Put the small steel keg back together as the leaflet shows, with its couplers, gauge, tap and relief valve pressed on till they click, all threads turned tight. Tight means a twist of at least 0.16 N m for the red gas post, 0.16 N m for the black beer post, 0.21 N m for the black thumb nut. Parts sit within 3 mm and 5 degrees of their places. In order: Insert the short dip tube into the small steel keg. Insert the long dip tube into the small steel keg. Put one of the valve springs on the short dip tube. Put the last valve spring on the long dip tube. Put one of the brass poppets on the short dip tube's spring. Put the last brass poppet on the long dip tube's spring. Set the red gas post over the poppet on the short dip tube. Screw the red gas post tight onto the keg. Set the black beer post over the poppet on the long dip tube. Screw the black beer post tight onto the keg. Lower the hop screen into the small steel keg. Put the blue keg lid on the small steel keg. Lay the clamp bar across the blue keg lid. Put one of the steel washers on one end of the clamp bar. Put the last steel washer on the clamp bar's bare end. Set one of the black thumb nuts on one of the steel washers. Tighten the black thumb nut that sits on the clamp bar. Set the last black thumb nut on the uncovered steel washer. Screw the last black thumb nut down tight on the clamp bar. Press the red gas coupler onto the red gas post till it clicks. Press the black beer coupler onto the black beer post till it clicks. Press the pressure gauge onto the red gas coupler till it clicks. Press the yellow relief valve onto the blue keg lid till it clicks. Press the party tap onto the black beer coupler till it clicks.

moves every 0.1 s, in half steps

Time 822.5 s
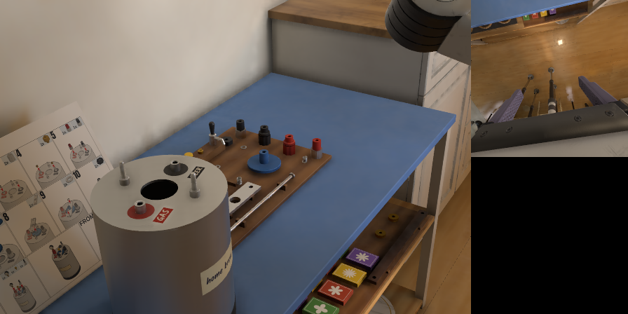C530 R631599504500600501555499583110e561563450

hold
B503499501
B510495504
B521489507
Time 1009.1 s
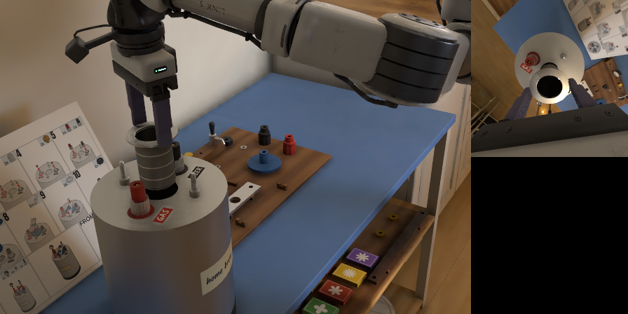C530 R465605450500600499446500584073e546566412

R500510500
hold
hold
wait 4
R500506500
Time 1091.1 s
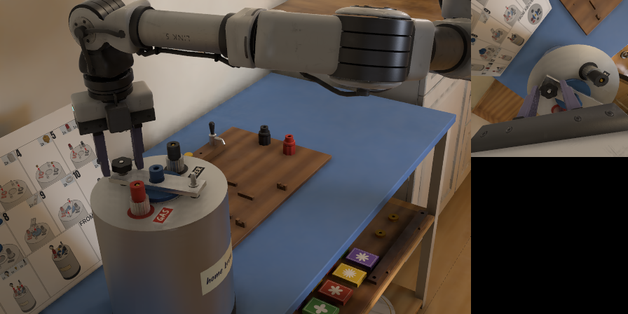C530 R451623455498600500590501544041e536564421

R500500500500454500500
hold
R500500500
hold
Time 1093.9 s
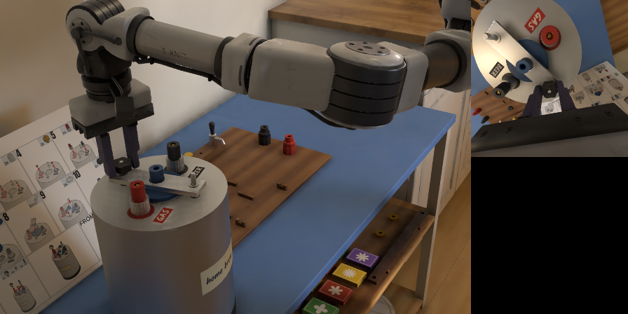C530 R451623455500600501415501447030e534575419

R502500498498610504500
R500500498498610504500
R500500500498610504500
R500500500498610504500
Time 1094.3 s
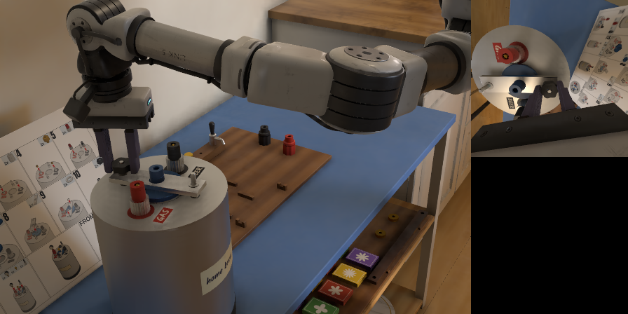C530 R451623455500600501403499522030e534577419

R500500500500610502500
R500500498500610502500
R500500498500610502500
R500500500500610502500
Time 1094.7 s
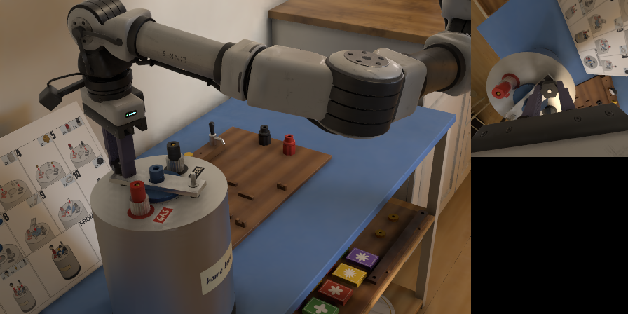C530 R451623455499600500447499585030e534578418

R500500500500610502500
R500500500500610502500
R500500500500588502500
R500500500500546502500
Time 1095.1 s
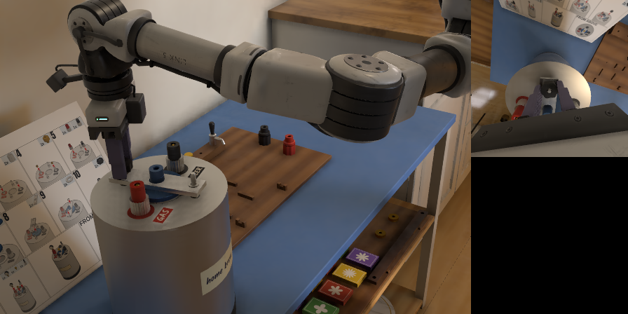C530 R451623455499600500512500599030e534579418

hold
hold
R500500500500500502511
hold
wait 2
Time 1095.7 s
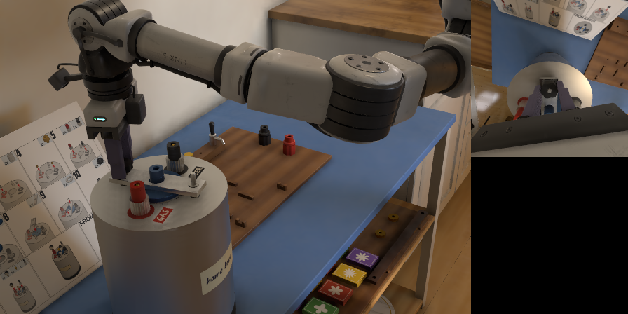C530 R451623455499600500514500599034e534579418

hold
hold
R500500500500492500500
R500500500500456500500
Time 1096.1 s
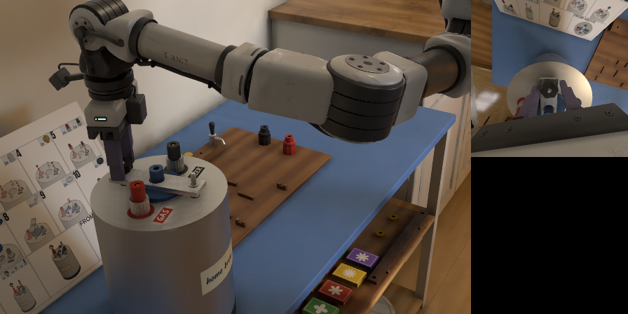C530 R451623455498600500512500599041e534579418

R500500500500416500500
R500500500502396500500e502500498
R500500500502392500500
R498500500502390500500
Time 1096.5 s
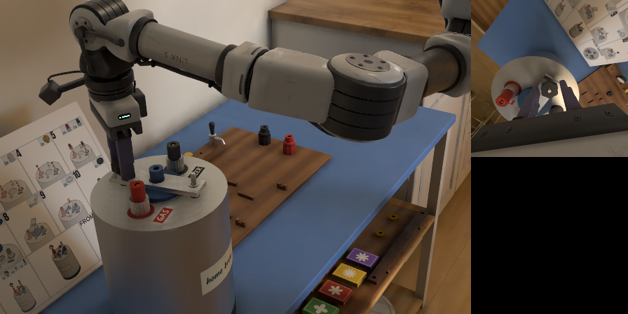C530 R451623455498600500448499585041e534579418

R498500500502390500500
R500500500502390500500
R502500500502390498500
R500500500500390498500
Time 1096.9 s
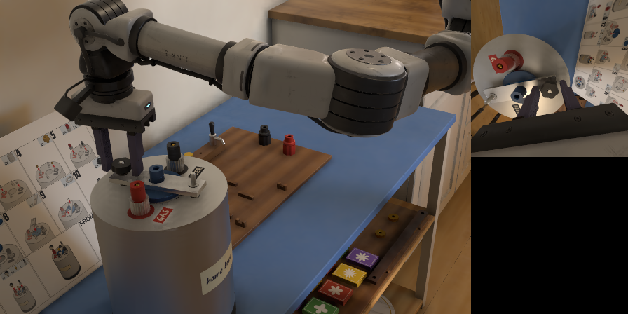C530 R451623455499600501403498523041e534577418

R500500500500390500500
R500500500500390500500
R500500500502390500500
R500500500502390500500e500498500
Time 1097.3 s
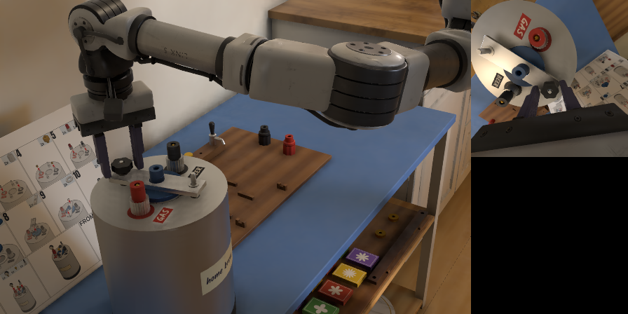C530 R451623455499600500415499447041e534575418

R500500500500392500500
R500498500500392500500
R500498500502390500500
R500500500502390500500
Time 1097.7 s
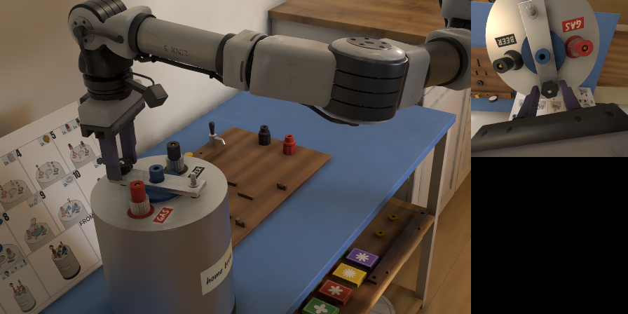C530 R451623455499600500477500403041e535574418

R500502500500390500500
R500500500500390500500
R500498500502390500500
R500500498502390500500
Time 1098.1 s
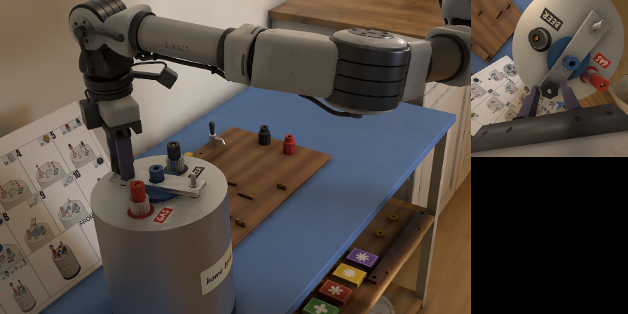C530 R451623455498600501552501415041e535571419

R500500498500390500500
R500500500500390500500
R500500502502390500500
R500500500502392500500e500492502
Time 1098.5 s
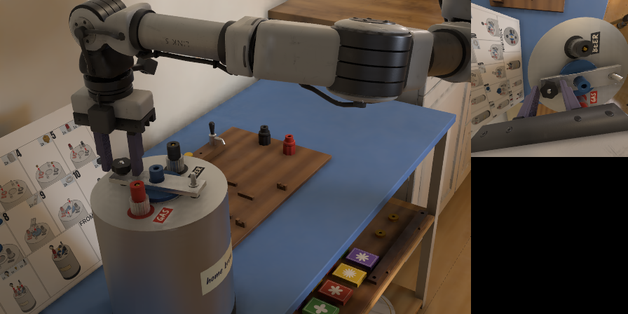C530 R451623455498600500597502477041e536568419

R500500500502392498500
R500500500502390498500
R500500500500396500500
R500500500500434500500
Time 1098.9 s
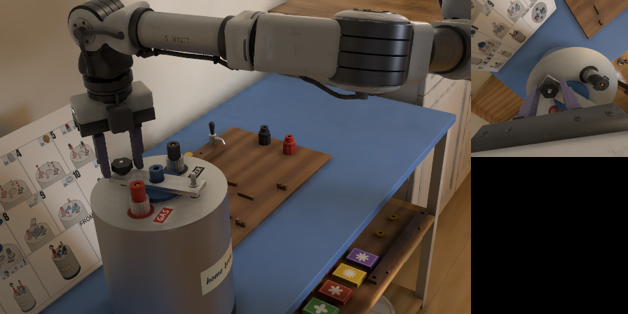C530 R451623455498600501586501551041e536565420

R500500500500474500500
R500500500
hold
R500500500500502500460
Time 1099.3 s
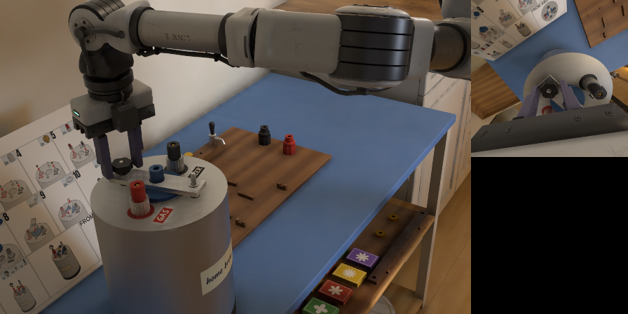C530 R451623455498600500579501561041e536564420

hold
hold
hold
hold
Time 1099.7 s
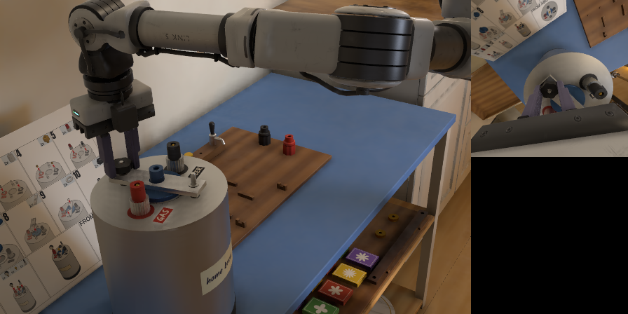C530 R451623455498600500580501560030e536564420

hold
R502500500500506500500
R502500500500542500500
R502500500500584500500
R500500500498606500500
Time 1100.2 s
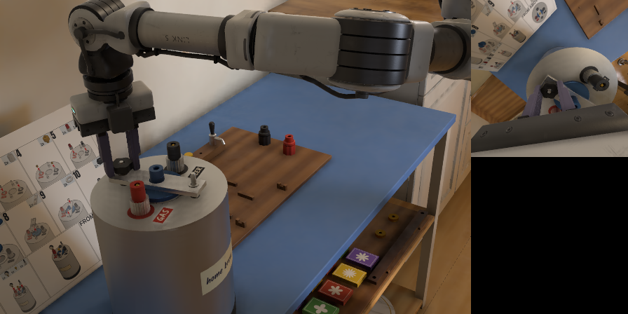C530 R451623455499600501594501535030e536566420

R500500500498610500500
R500500500498612500500
R502500500498610502500
R502500500498610502500
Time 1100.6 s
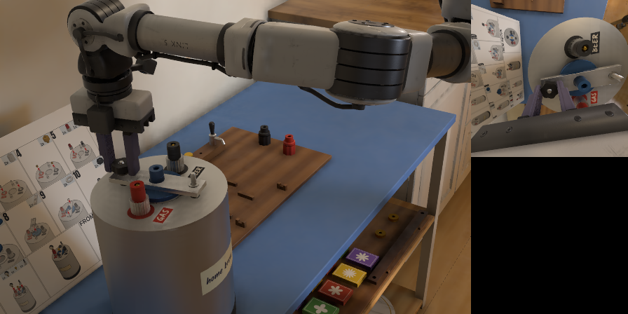C530 R451623455499600501591501459030e535569419

R502500500498610502500
R502500500498610502500
R502500500498610500500
R502500500498610500500
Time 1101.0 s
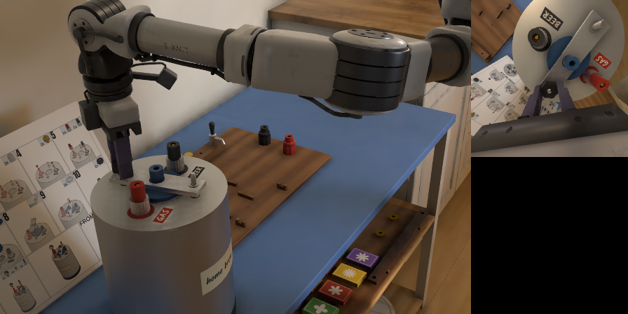C530 R451623455499600501535501406030e535572419

R502500500498610502500
R502500500498610502500
R502500500498610502500
R500500500498610502500
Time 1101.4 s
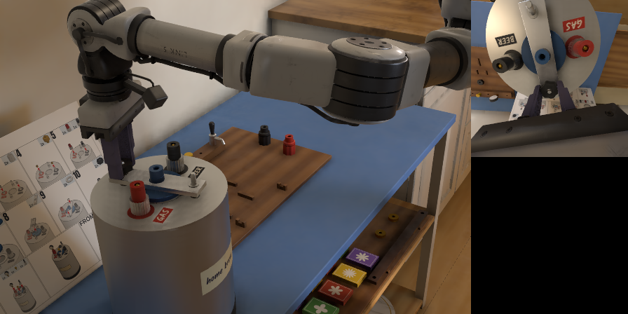C530 R451623455499600501459501409030e535574418

R500500500498610502500
R500500500498610502500
R500500500498610504500
R500500500498610504500
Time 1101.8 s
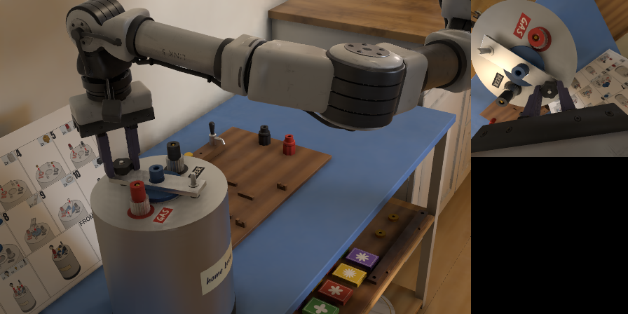C530 R451623455500600501406500465030e534576419

R500500500498610504500
R500500500500610504500
R500500500500610502500
R500500500500610502500
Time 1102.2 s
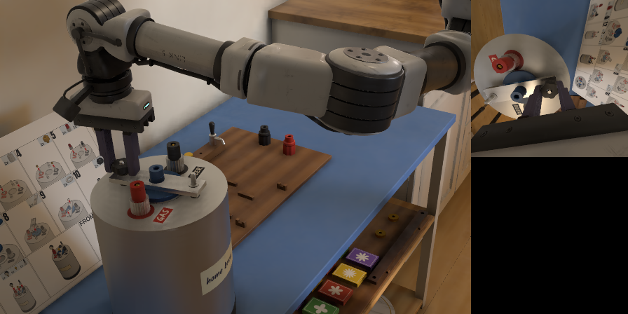C530 R451623455500600500409500542030e534577419

R500500500500610502500
R500500500500610502500
R500500500500610502500
R500500500500610502500
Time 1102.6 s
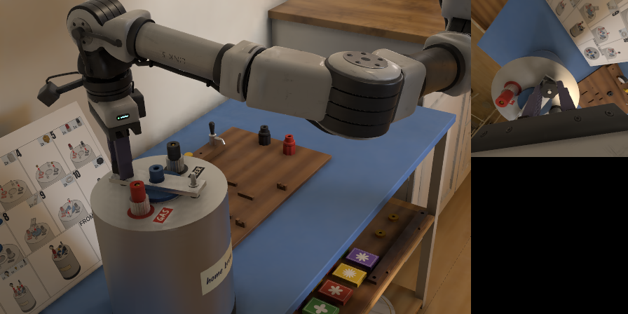C530 R451623455500600500465500594030e533579418

R500500500500602502500
R500500500500566502500
hold
hold
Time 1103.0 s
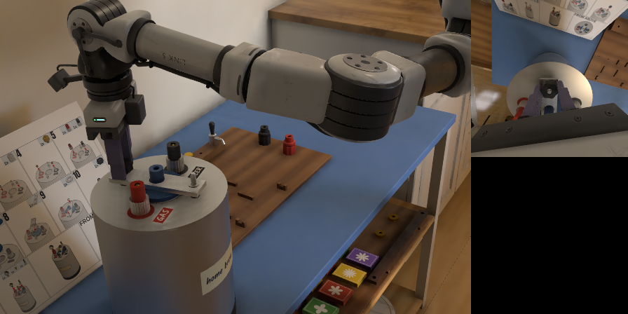C530 R451623455499600500513500599030e533579418

hold
R500500500502500502511
hold
hold
hold
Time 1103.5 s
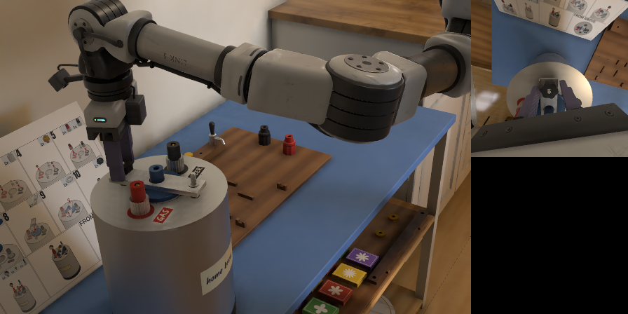C530 R451623455499600501513500599041e534579418

R500500500500478500500
R500500500500436500500e500504500
R500500500500402500500
R500500500502392500500
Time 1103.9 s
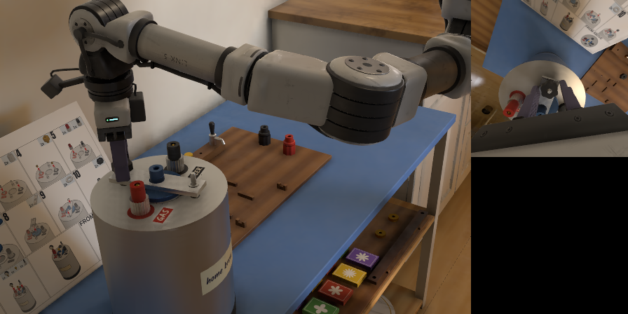C530 R451623455499600500474499597041e534580418

R500500500502390500500
R500500500502390500500
R500500500500390500500
R500500500500390498500
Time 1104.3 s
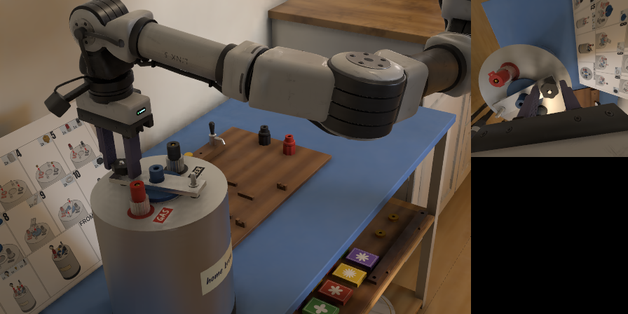C530 R451623455498600500414498550041e534578418

R500500500502390498500
R500500500502390500500
R500500500500390500500
R500500500500392500500
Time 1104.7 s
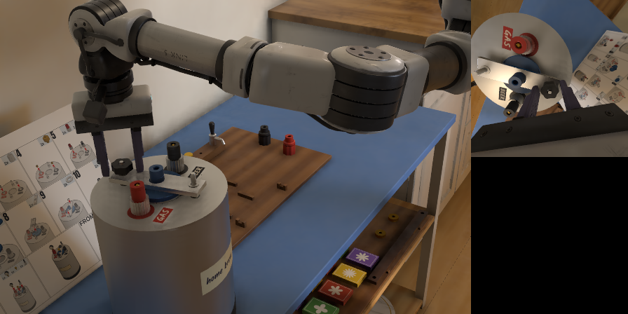C530 R451623455499600500403499474041e534576418

R500500500502392500500e502498498
R500500500502390500500
R500500500500390500500
R500500500500390500500
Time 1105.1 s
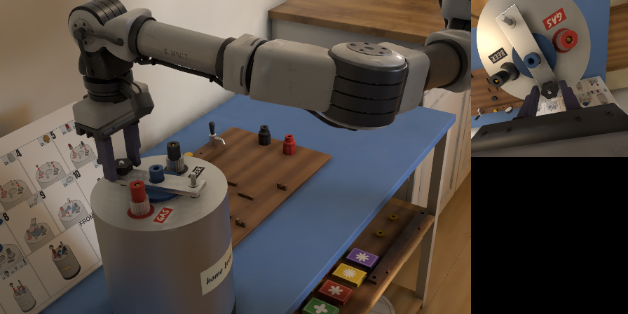C530 R451623455499600500450500414041e534575418

R500500500500390500500
R500500500502390500500
R500500500502390500500
R500500500500390500500
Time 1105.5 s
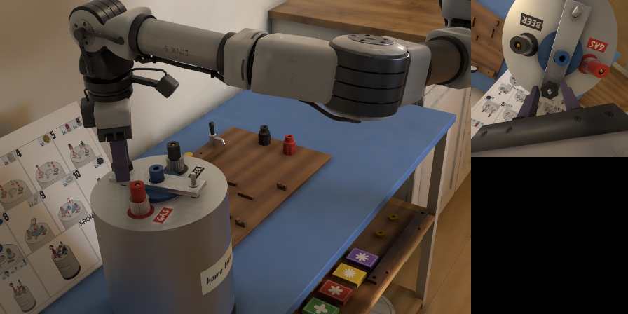C530 R451623455499600501526501403041e535572419

R500498500500390500500
R500500500502392500500
R500500498502392500500e502492500
R500500500500390500500
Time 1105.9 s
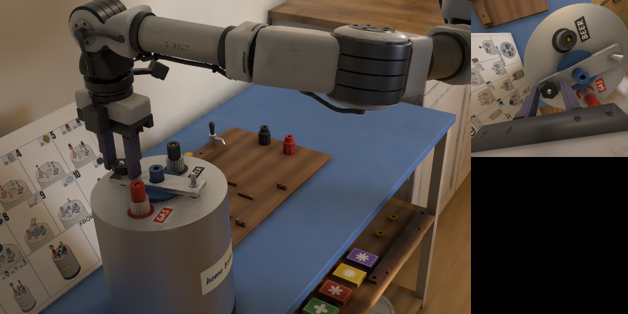C530 R451623455498600501586502449041e536570419

R500500500500412498500
R500500500500456500500
R500500500500488500500
hold
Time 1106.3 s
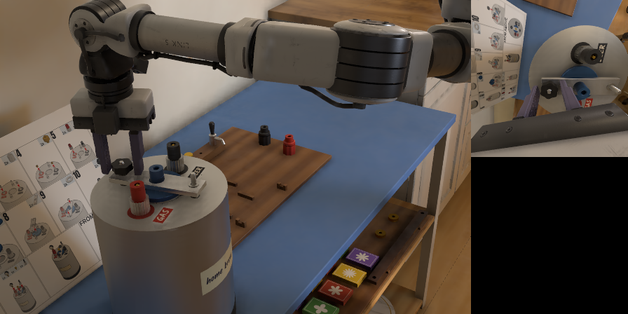C530 R451623455499600500599501487041e536568419

hold
R500500500500500500460
hold
hold
hold
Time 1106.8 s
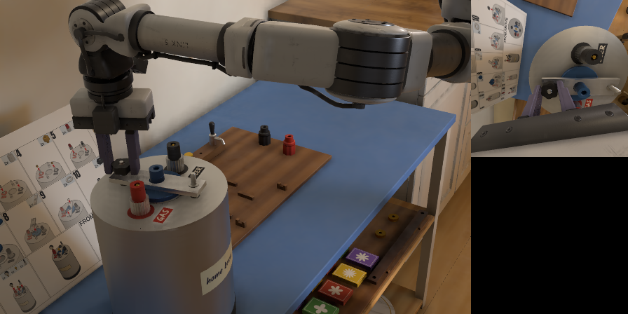C530 R451623455499600500599501487030e535568419

hold
hold
R500500500500526500500
R500500500500568500500
R500500500500602500500
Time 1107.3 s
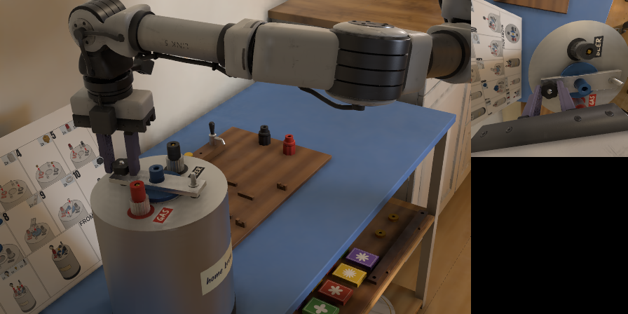C530 R451623455499600500594501466030e535569419

R500500500500614500500
R500500500498614500500
R500500500498614500500
R500500500498616502500
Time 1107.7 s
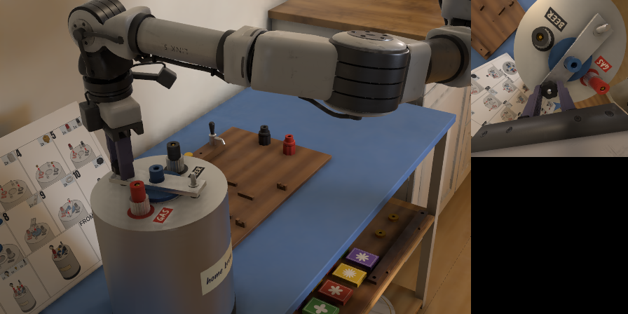C530 R451623455499600501540501408030e535572419

R500500500498616502500
R500500500498616502500
R500500500498614502500
R500500500498614502500
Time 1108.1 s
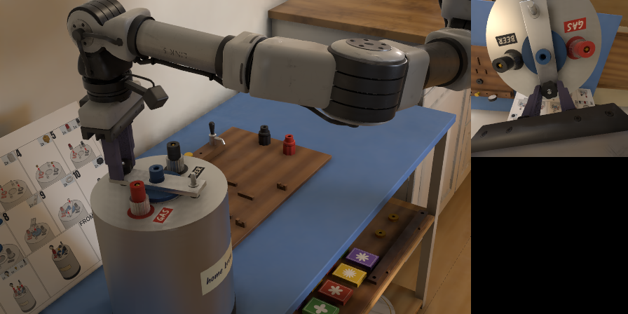C530 R451623455499600501460501408030e534574418

R500500500498616502500
R500500500498616504500
R500500500498616504500
R500500500500602504500
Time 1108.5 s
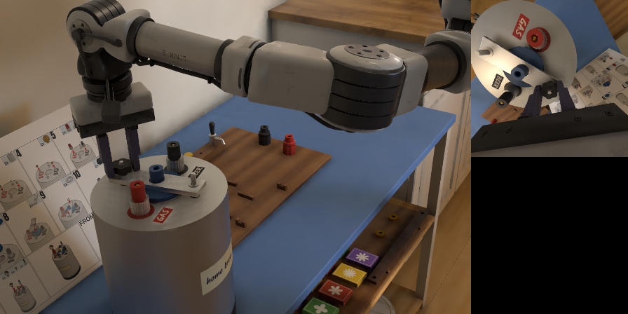C530 R451624455500600501406500467030e534576418

R500500500500580504500
R500500500500564504500
R500500500500560504500
R500500500500558504500
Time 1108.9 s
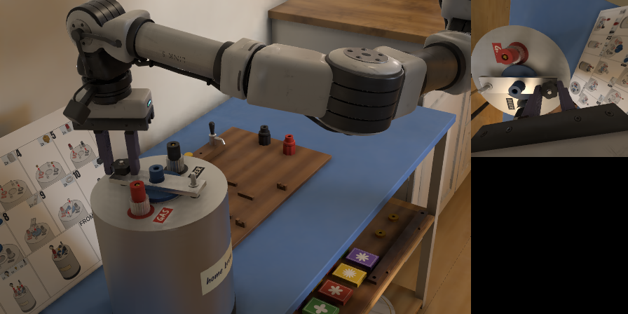C530 R451624455500600501402500518030e534577419

R500500500500558504500
R500500500500550504500
R500500500500496500500
hold
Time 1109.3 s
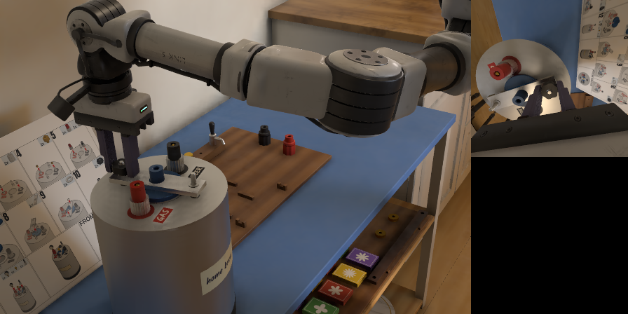C530 R451624455500600500409500541030e534578419

hold
hold
hold
R500500500500502500500
R500500500500508500500
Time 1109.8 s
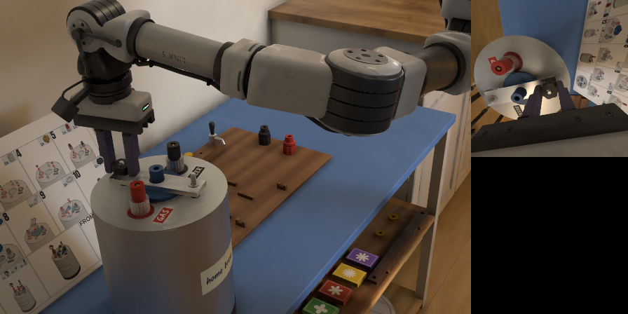C530 R451624455500600500407500536030e534578419

R500500500500512500500
R500500500500498500500
hold
hold
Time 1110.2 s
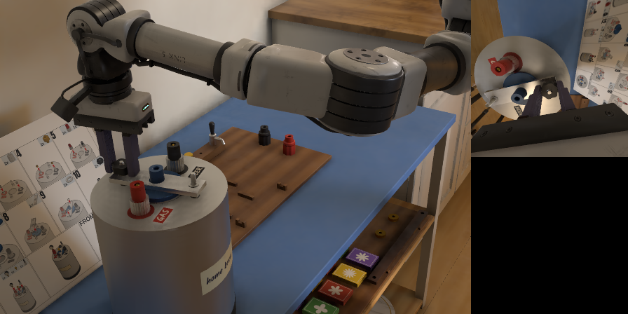C530 R451624455500600500407500537030e534578419

hold
hold
R500500500500498500519
hold
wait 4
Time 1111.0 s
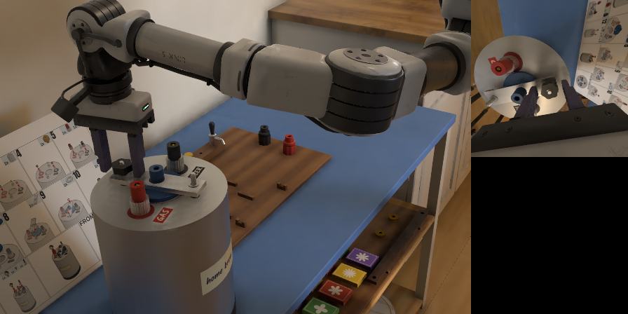C530 R451624455500600500407500536049e534577419

hold
hold
R500492502
R502472504
R504456519500496500500
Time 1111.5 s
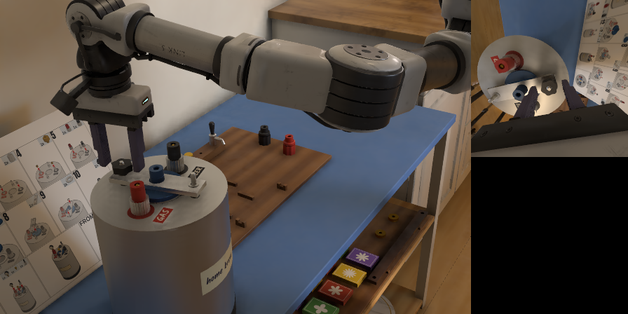C530 R451620456500600500407500536049e533576419

R512454550500492500500
R519464579500488500500
R523480597500484500500
R526496608500482500500
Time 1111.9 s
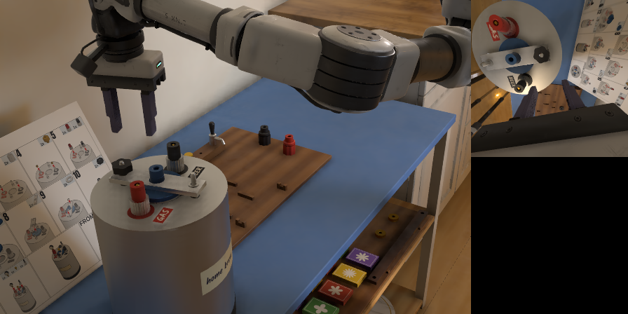C530 R455614472499600500404499527049e531572422

R526502610500482500500
R526508610500480500500
R526516608500480500500
R526528606500478500500
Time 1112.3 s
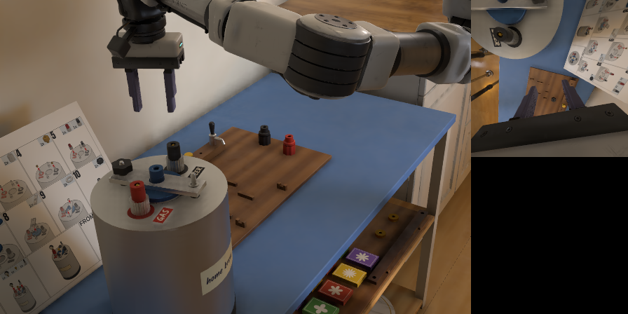C530 R461616495499600500401499513049e525570430

R525540601500476500500
R523554595500474500500
R520566587502474500500
R519574581502474500500
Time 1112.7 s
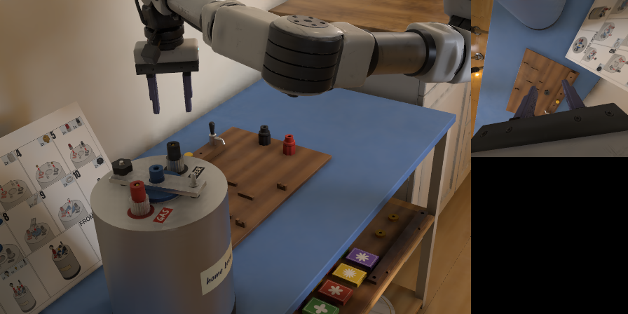C530 R466628514499600500400499494049e518573438

R519580577500474500500
R518584573500472500500
R518584571500472500500
R518584571500474500500
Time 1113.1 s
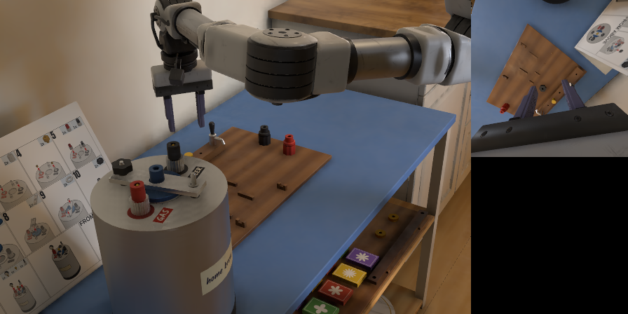C530 R470645529500600499403500475049e512580448

R516584572500474500500
R516584572502472500500
R516584572502472502500e480550554
R516584568500474502500
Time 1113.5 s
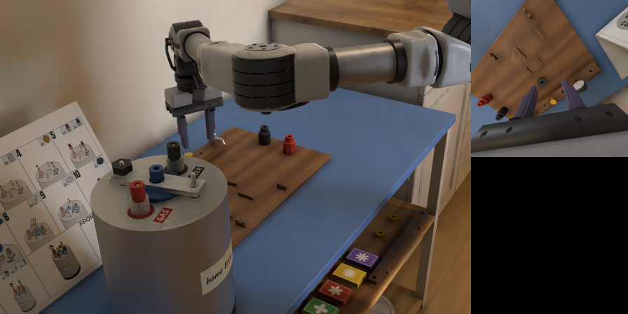C530 R474663544500600499410500456049e507589459

R517582562500478500500
R512576550500482500500
R508566533502488502500
R504552517502494502500
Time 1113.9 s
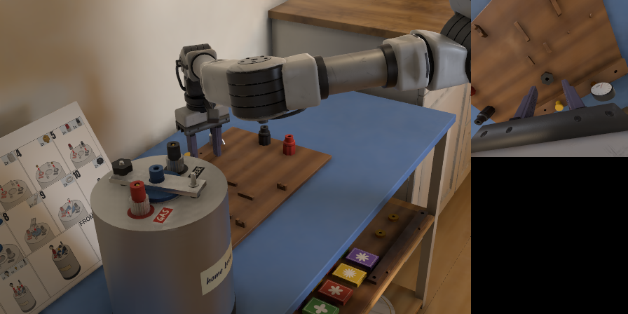C530 R476678553500600499416500446049e505598470

R501534506
R500520502500498500500
R500508500
R500502500500500500500
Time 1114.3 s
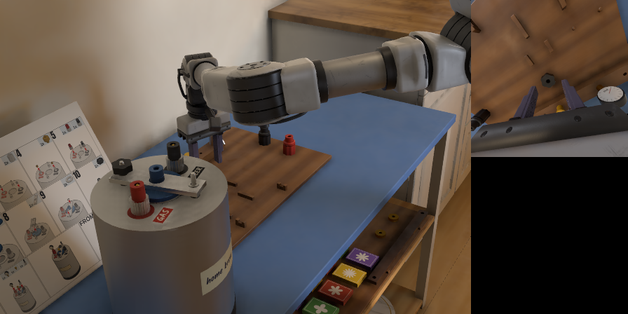C530 R476682554500600499416500445049e505601471

hold
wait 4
R504514498
R506530499502502500500
R506538499
